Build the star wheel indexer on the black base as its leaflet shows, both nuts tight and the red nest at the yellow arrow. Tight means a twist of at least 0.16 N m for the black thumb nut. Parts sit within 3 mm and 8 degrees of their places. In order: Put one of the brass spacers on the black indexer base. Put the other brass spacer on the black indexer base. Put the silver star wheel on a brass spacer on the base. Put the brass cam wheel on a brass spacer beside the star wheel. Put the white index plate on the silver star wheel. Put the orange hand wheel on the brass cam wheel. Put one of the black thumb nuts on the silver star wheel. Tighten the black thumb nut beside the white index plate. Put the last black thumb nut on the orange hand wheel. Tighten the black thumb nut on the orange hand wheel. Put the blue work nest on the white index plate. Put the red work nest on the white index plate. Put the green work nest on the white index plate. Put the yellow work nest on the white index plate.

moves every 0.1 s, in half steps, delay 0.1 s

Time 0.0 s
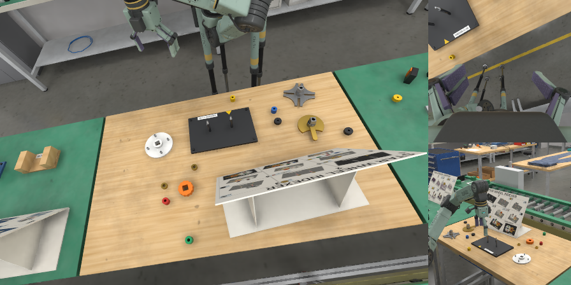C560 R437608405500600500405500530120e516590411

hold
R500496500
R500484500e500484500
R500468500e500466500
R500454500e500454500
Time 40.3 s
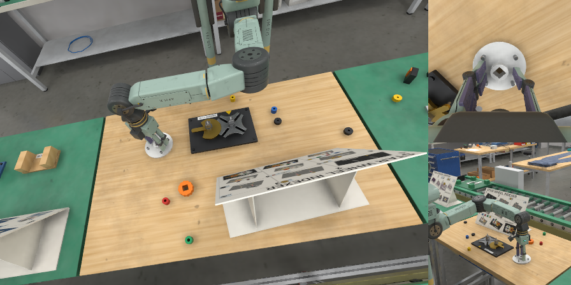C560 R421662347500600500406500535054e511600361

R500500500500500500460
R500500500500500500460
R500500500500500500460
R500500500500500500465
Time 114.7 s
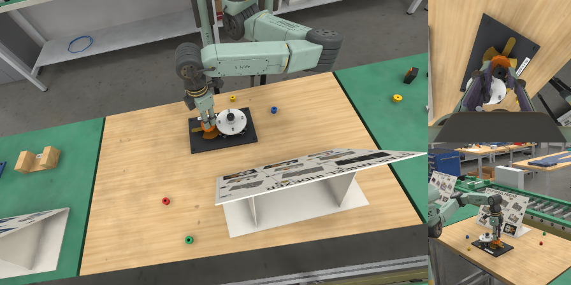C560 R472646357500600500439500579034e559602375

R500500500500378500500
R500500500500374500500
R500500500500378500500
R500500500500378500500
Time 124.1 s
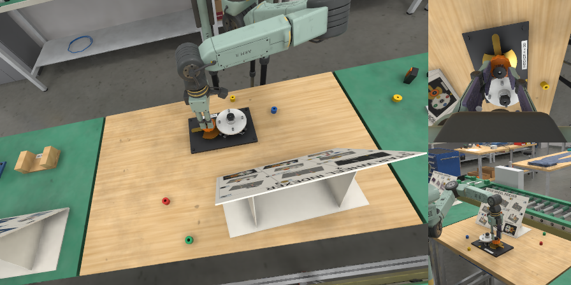C560 R473646357500600500503500600034e559583382

R500500500500526500466
R500500500500554500500e503528488
R500500500500582500500
R500500500500602500500
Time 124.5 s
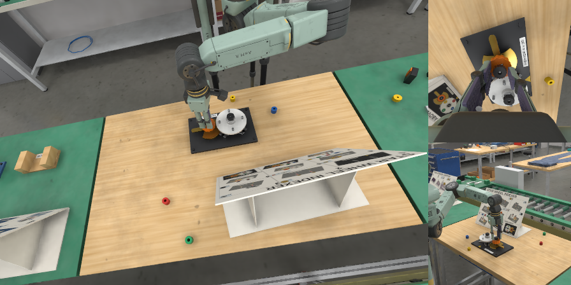C560 R473646357500600500521500598031e560585381

R500502500500612500500
R502502499500616500500e501546484
R502502499500616500500
R502502499500614500500
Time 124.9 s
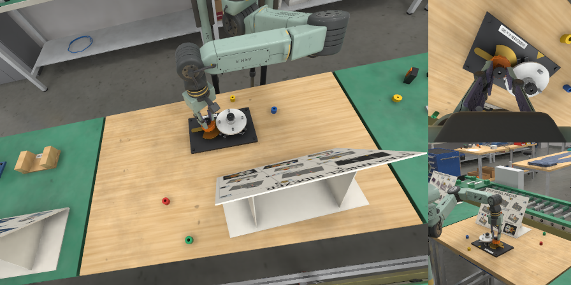C560 R473646357500600500584500555026e560594378

R502502499500614500500
R502502499500614500500e499506498
R502502499500616500500
R502502499500612500500e501498502
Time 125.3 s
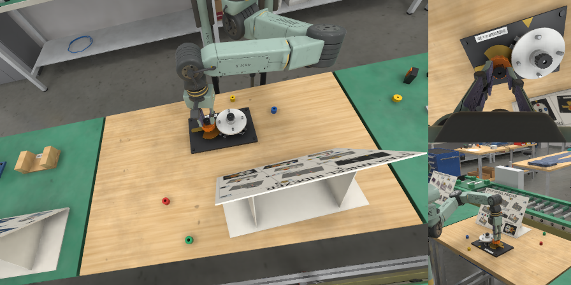C560 R472646357500600500597500476026e560599376

R500502497500614500500e501496502
R500502497500614500500
R500502497500612500500e501496502
R500502497500614500500
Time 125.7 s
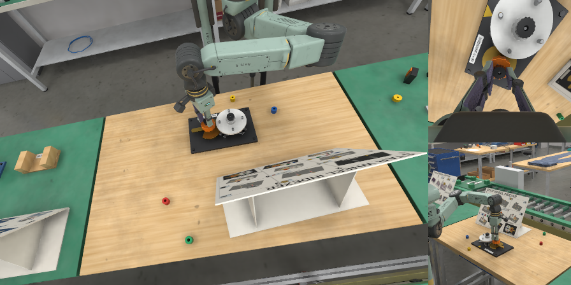C560 R473646357500600500548500413025e560600376

R500502497500614500500e502506499
R500502497500614500500e501494502
R500502497500614500500
R500502497500614500500e500500500
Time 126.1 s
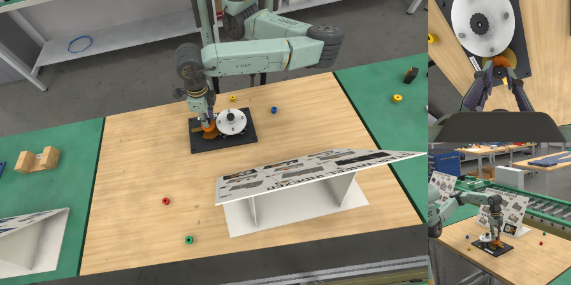C560 R472646357500600500469500405025e560600376

R500502497500612500500e501496502
R500502500500612500500
R502502499500602500500e502494503
R502502499500588500500e501486504
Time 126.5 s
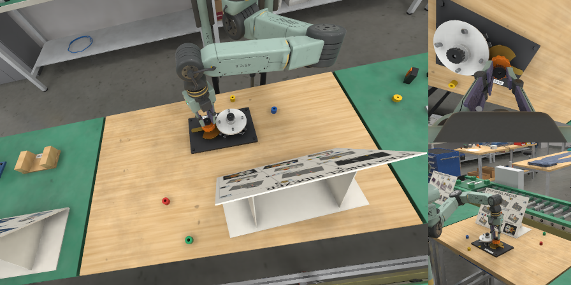C560 R472646357500600500409500459025e559601376

R502502499500574500500
R502502499500560500500
R502502499500536500500
hold
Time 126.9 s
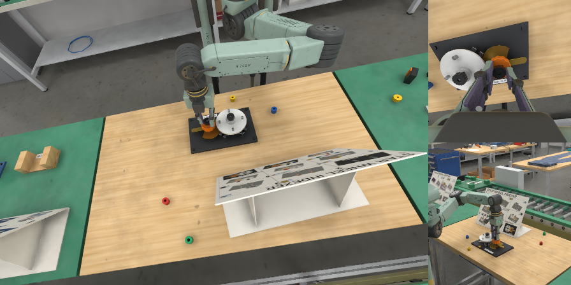C560 R472646357500600500401500511025e560600376

hold
R502502499500502500519
hold
hold
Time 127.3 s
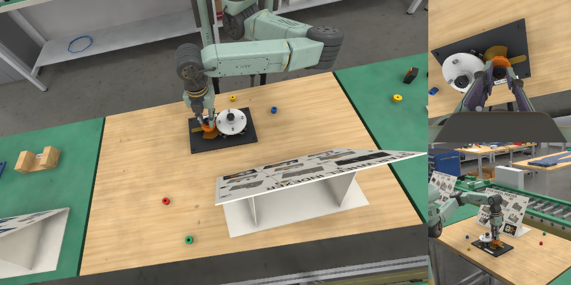C560 R472646357500600501401499517026e560601376

hold
hold
hold
R500494500
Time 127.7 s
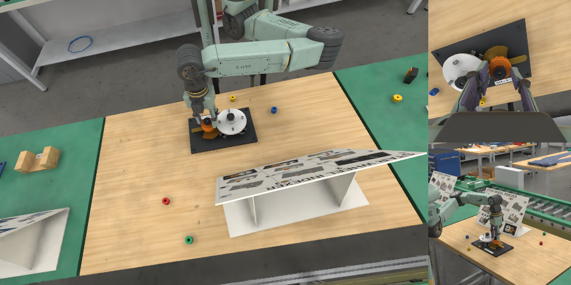C560 R473647357500600501401500517044e560601376

R503472500e502470509
R513450501e507440522
R551446512500502500500e542452546
R592456527500506500500
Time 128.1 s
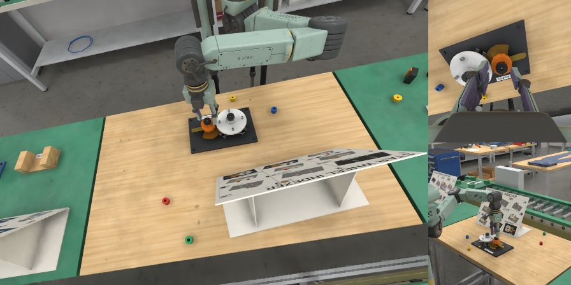C560 R474641357500600500401500517044e560595378

R618476535500508500500e596490593
R626492537500510500500e598496609
R630500539502510499500e594502622
R628504540502510499500e579504628
